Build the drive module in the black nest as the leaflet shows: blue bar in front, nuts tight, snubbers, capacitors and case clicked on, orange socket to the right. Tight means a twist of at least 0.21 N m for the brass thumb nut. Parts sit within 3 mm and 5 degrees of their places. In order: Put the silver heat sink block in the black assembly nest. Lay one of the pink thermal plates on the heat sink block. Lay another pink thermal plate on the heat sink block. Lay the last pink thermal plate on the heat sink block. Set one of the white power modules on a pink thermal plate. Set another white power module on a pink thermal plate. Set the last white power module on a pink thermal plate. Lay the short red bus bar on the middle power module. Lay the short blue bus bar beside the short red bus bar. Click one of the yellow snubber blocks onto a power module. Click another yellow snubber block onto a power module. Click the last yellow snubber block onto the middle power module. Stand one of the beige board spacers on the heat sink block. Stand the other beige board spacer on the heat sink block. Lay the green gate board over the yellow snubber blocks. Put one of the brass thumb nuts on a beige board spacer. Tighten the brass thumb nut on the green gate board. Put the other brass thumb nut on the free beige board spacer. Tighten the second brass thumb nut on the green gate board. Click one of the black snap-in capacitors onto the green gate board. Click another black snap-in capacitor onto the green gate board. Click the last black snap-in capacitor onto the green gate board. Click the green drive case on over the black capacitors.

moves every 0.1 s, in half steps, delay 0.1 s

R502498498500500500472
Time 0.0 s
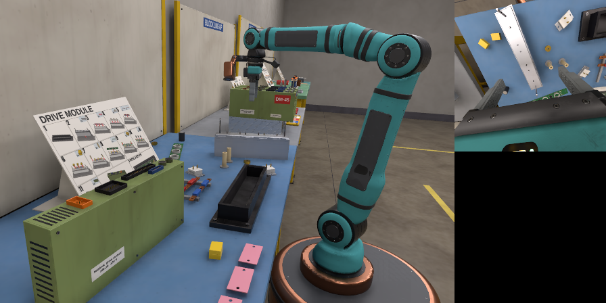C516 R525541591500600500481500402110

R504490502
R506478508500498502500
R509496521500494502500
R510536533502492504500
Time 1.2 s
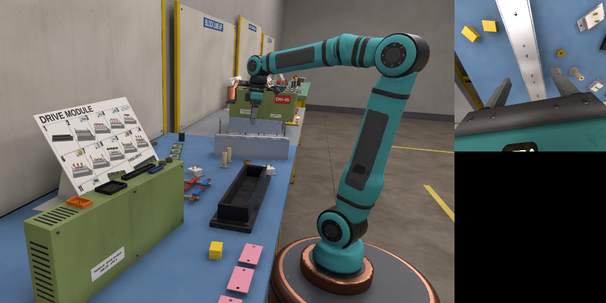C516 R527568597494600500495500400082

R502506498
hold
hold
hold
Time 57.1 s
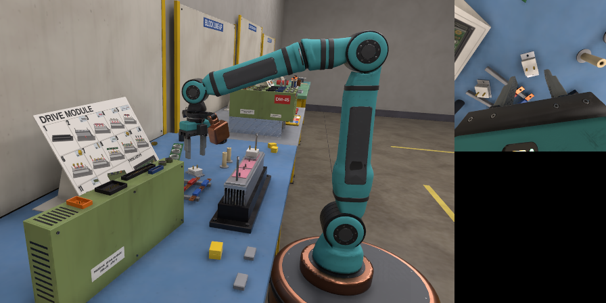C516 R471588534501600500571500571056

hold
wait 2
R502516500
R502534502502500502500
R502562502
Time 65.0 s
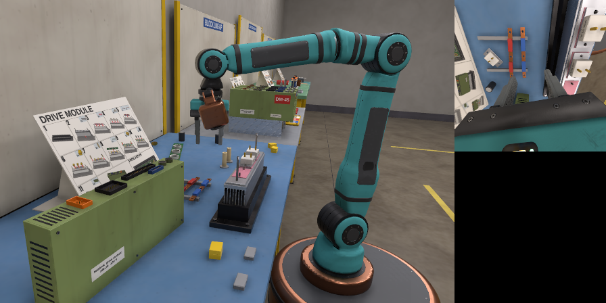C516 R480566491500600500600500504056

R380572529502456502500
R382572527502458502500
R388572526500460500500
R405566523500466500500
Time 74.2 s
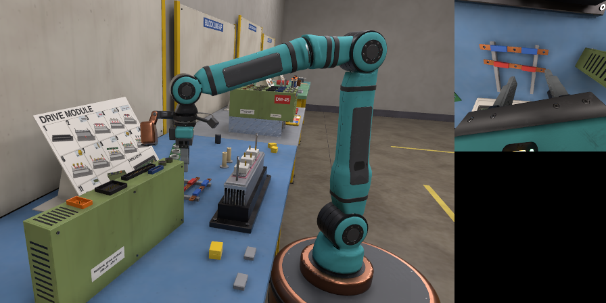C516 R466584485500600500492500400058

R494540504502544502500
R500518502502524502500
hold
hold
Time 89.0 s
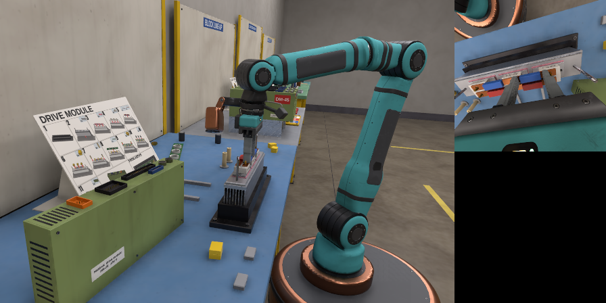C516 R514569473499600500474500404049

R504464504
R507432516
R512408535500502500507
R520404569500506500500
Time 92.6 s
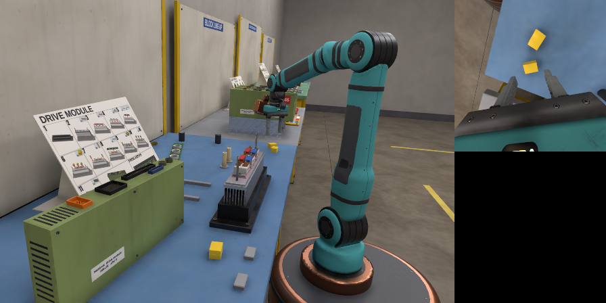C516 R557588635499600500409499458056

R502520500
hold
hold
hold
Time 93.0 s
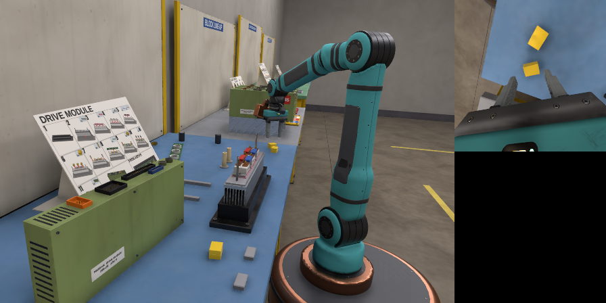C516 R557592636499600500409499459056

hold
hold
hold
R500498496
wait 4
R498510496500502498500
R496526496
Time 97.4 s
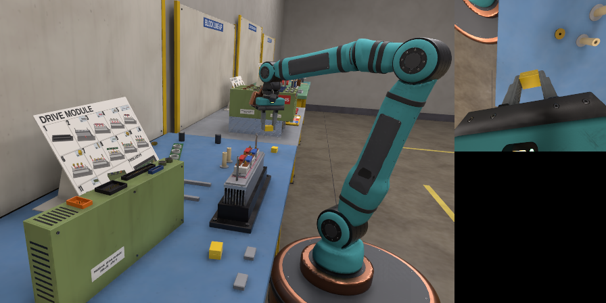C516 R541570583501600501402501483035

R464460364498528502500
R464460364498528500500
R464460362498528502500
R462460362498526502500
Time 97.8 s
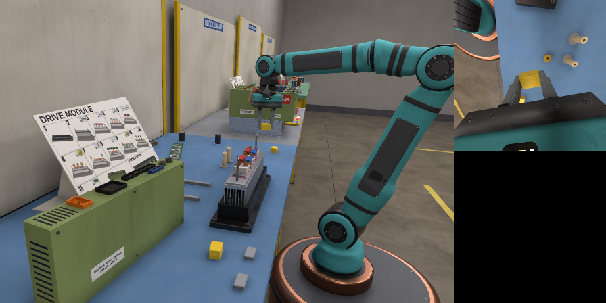C516 R535564561501600501400501498035

R462460362498526502500
R462460364498524500500
R462460364498522500500
R462460364498520500500
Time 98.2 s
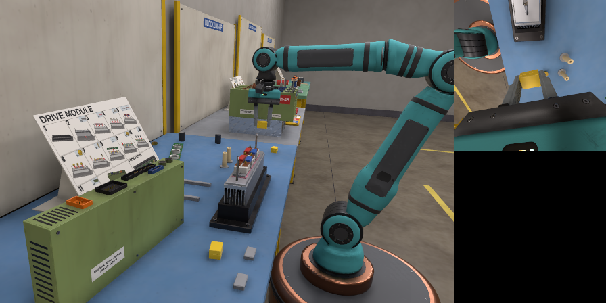C516 R529558540501600501401500512035

R462464362496518502500
R462472362496516502500
R464496366496514500500
R465520376498510500500
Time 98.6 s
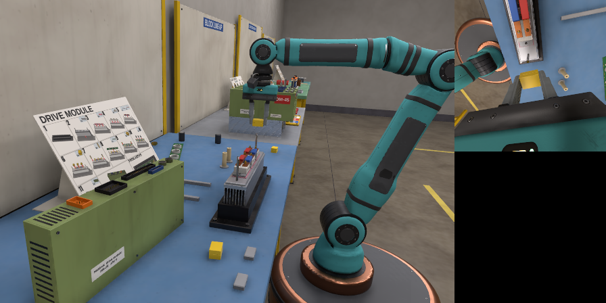C516 R523552518500600501402500522035

R473548406498508500500
R484562439
R494560470
R499546488498502500500
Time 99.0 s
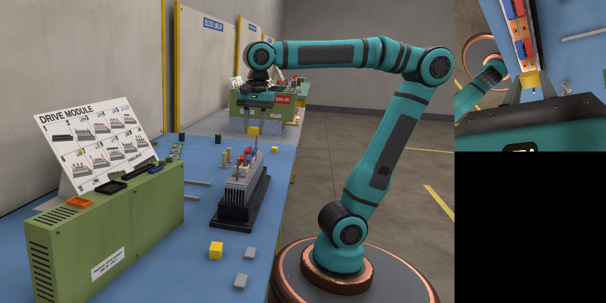C516 R519559503500600501403500526035

R500526496
hold
hold
hold
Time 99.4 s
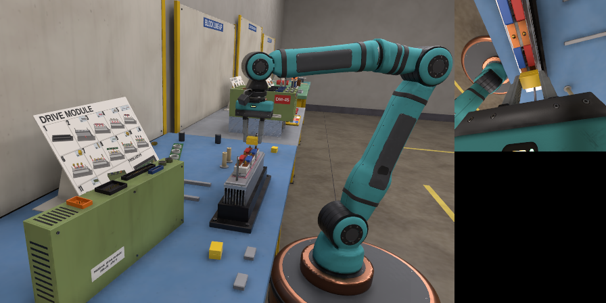C516 R519564502501600500404500527035

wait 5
R502500500
hold
hold
R502498500
hold
hold
R506500500
R508504500500498502500
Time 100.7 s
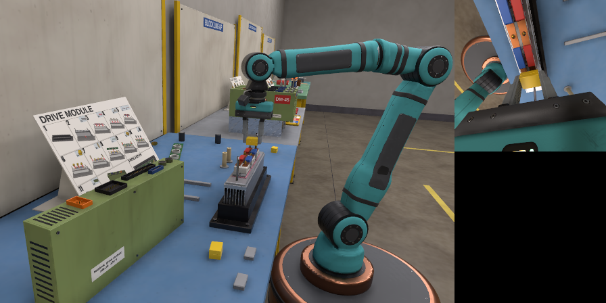C516 R519564503501600500404500527035

R508508500
R504512500
R502514500
R502516500
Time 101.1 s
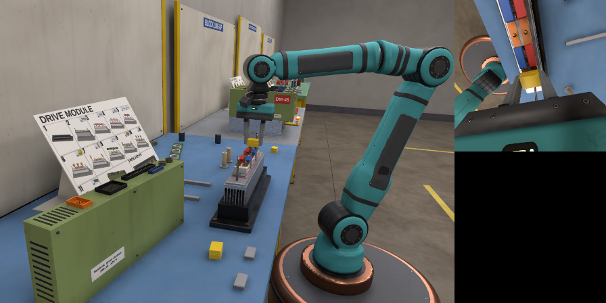C516 R520566503500600500403500526035

R502514500
R502512498
R502508498
hold
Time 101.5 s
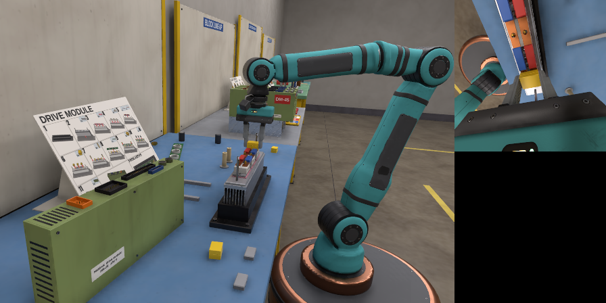C516 R520568503500600500403500526035

hold
R502498500
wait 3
R502498500500500500514
R502498500500500500513
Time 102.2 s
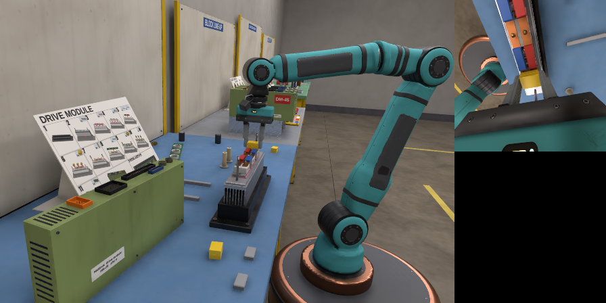C516 R520568503500600500403500526048

hold
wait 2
R502490498
R502478500
R505448512
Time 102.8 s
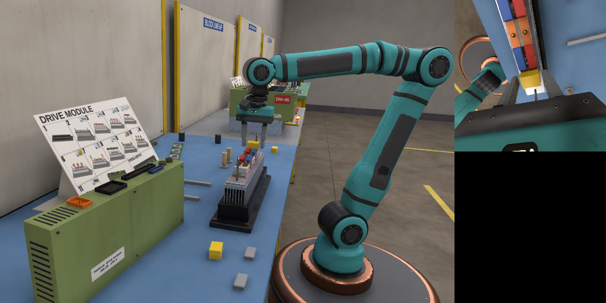C516 R520567503500600500403500526048

R512422531500500500497
R522418563
R534438598500502500500
R541472621
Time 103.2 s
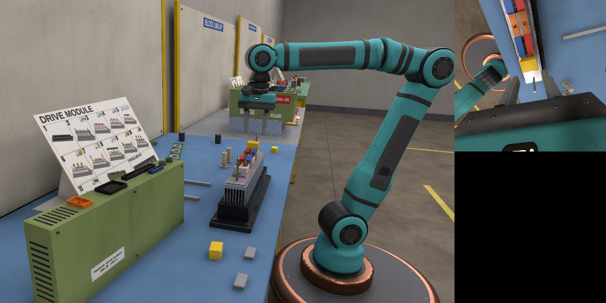C516 R522555511500600500403500526045

R544500633
R544518633502502500500
R546526635
R546530635502504500500
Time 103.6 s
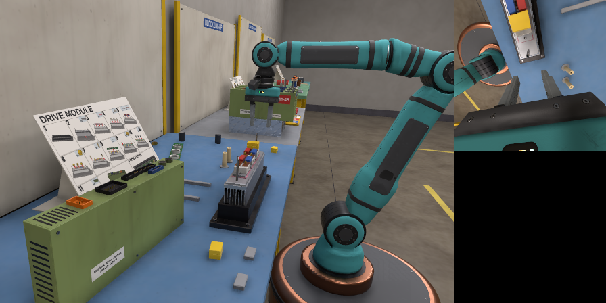C516 R529556532500600499404500527045

R546530635
R544532637
R546532639504504498500
R546532641
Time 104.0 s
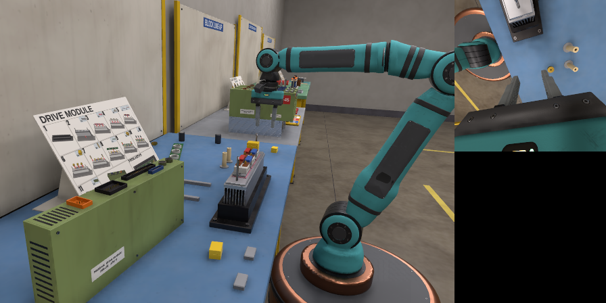C516 R536561553499600498404500529045

R546532641504504498500
R548532641
R548534641502504500500
R548532643502504500500
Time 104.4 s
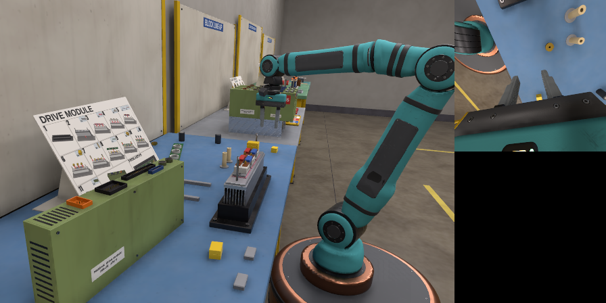C516 R542566573499600499405500530045

R548532643
R546534641504504498500
R546540639504504498500
R544552633
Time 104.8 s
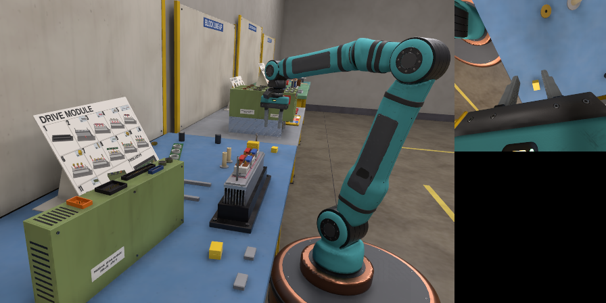C516 R550572598499600499405499533045

R543568623502502498500
R536578602502502498500
R526584574
R516574543
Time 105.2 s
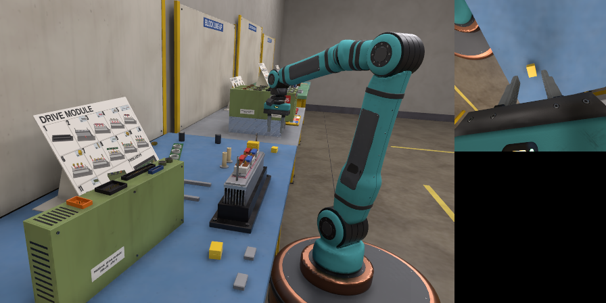C516 R555583616500600499406500534045

R509558521
R506538506
R502518502
hold
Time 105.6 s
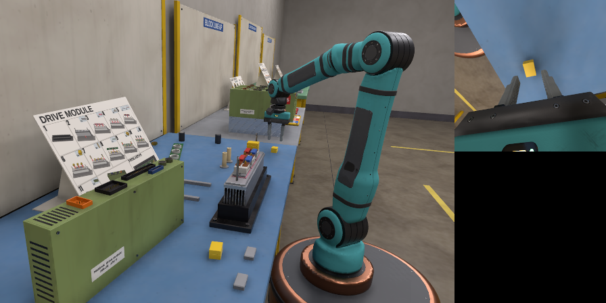C516 R556591618500600500406500534045

hold
hold
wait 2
R502510496500502500500
R502522494
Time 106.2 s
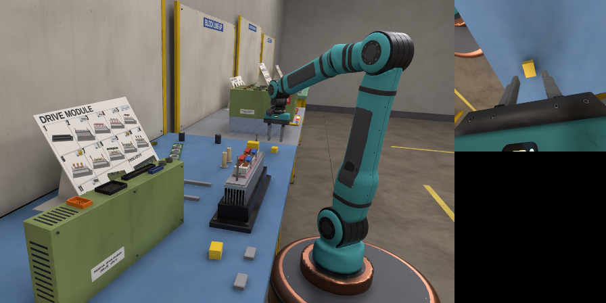C516 R556592619500600500406500534045

R502542494
R500550496
R500548496
R500536498
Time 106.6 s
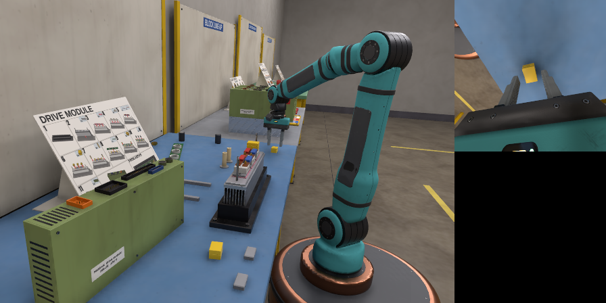C516 R556599618500600500406500535045

R502520498
hold
hold
hold
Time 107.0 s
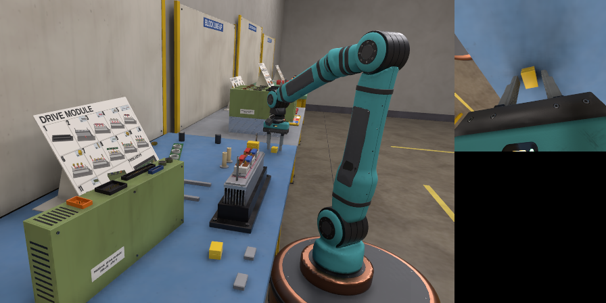C516 R556602618500600500406500535045

R502498498500500502460
R502498498500500502460
R502498498500500500461
hold
hold
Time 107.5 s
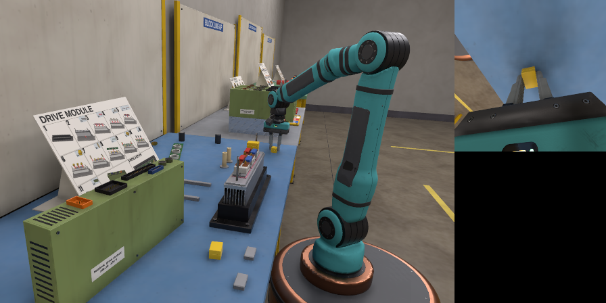C516 R557602618500600500406500535025

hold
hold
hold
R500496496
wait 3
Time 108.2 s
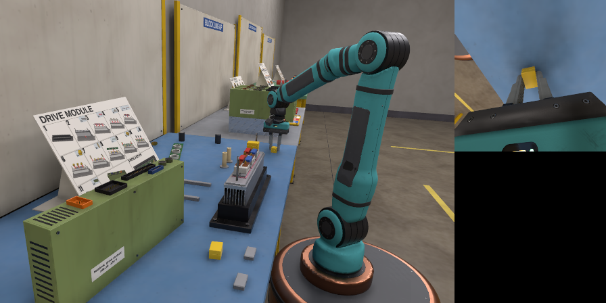C516 R556602618500600500406500535025

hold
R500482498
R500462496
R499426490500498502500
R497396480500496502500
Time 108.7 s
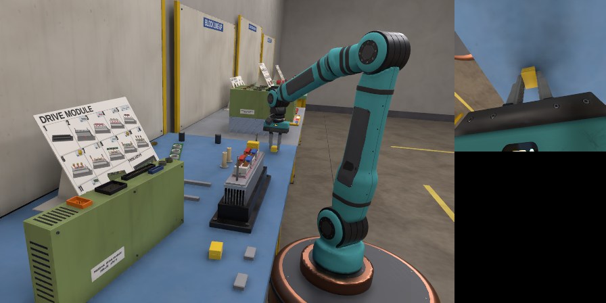C516 R556599618500600500406500535025

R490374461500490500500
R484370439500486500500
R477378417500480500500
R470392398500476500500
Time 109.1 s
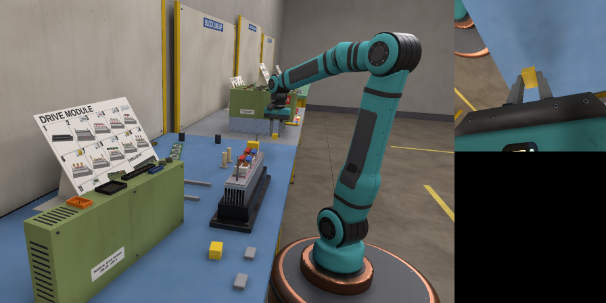C516 R554580611500600500404500530025

R467408382500470500500
R461422372498466500500
R460436365498460502500
R458446361498456502500
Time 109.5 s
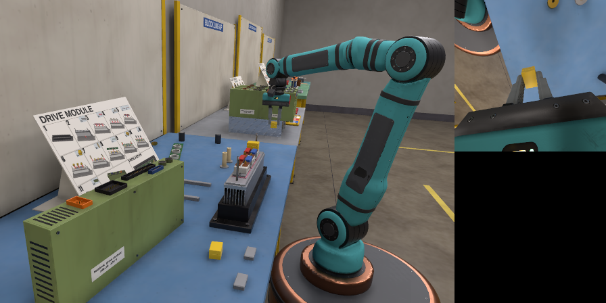C516 R549565593500600501401500513025

R458456357498452502500
R458464355498450500500
R458468355498448500500
R458470355498448500500
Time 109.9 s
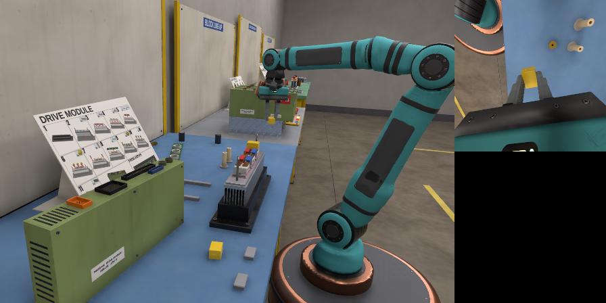C516 R542558571500600501401500487025

R458472357498448502500
R458474361496450502500
R460474365496452502500
R460474367496452500500
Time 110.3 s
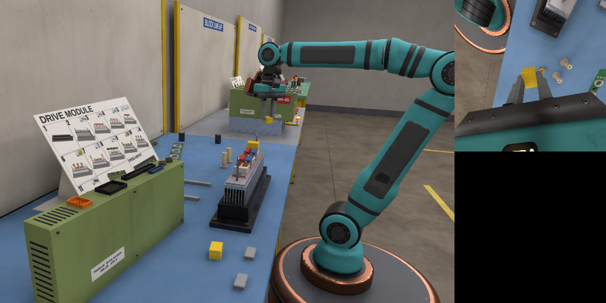C516 R535554548500600501409501460025

R460474367498452500500
R458474367498452500500
R458474365498452502500
R458474363496452502500
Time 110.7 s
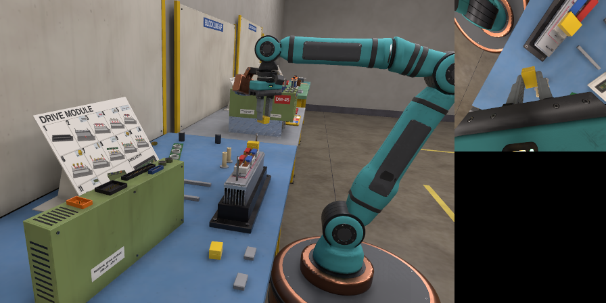C516 R529549527500600502422501437025

R458474361496452500500
R456474357496452500500
R454474355498452500500
R454478353498454500500
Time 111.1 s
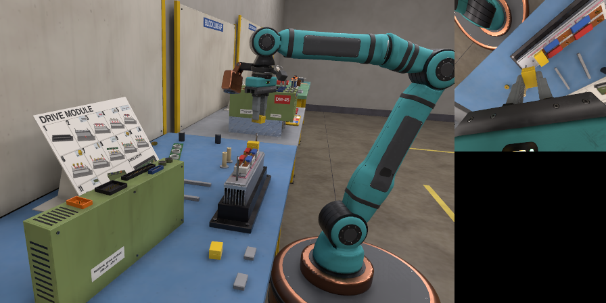C516 R522545505500600501442501419025

R455484351498458500500
R455498351498464500500
R456520355498470500500
R459548369498476500500
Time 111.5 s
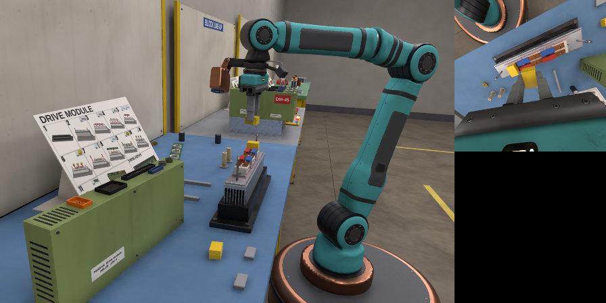C516 R515543485500600501460501408025

R468574392498480500500
R478588427498486500500
R488586457
R495568482498496500500
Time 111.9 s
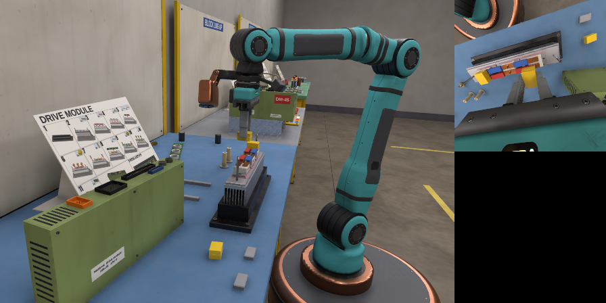C516 R509554465500600501472501404025

R500546494
R500524498
hold
hold
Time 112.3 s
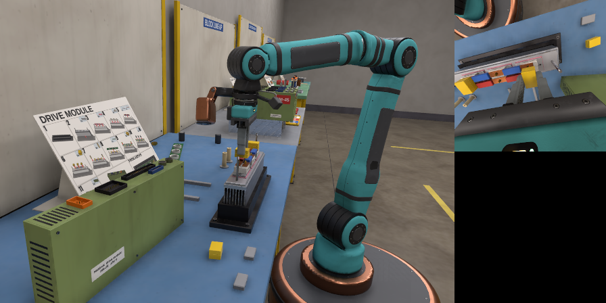C516 R509562464500600500473500404025

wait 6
R502498502
hold
hold
hold
R506502502
R508508504500498500500
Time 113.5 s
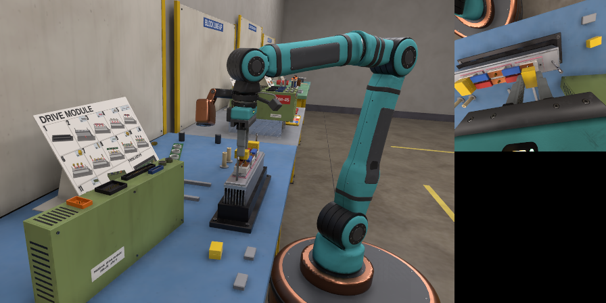C516 R509562464500600500473500404025

R508512504
R504514502
R502516500
R502516500
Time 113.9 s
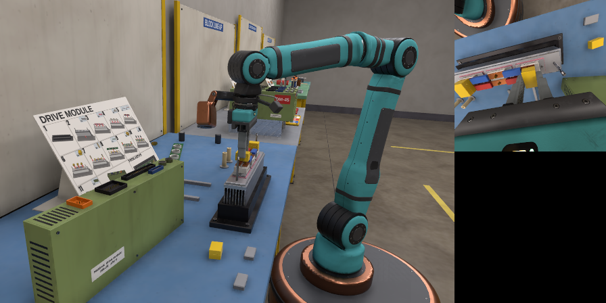C516 R509564464500600500474500403025

R502516500
R502514500
hold
hold
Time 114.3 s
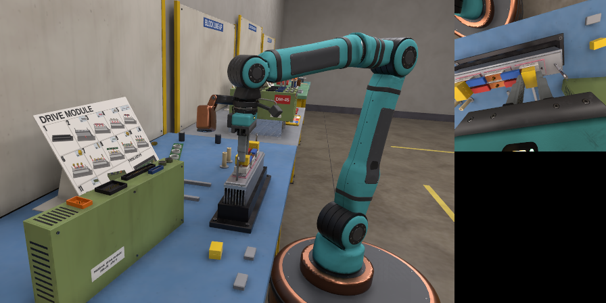C516 R509566464500600500474500403025

hold
R502498500500500500500
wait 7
R502498500500500500515
R502498500500500500511
